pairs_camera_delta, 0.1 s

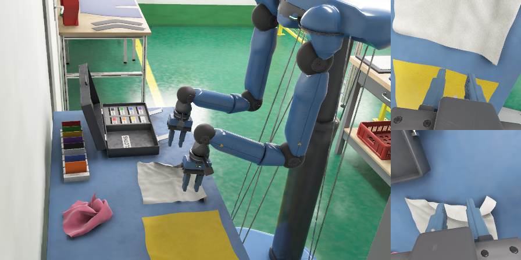R -84 55 1920, -21 87 45, 96 10 25, 34. L -17 206 1667, -22 86 46, 95 8 30, 34. Base. Camera 1102, 8 -86 -50

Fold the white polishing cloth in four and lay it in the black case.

R: position x=-10 y=-1 z=-1 rotation rx=+1.4 ry=-1.2 rz=-3.0 | L: position x=-9 y=+0 z=-2 rotation rx=+0.4 ry=+0.9 rz=-1.5 | base forward=+0 left=+0 turn_left=+0.0
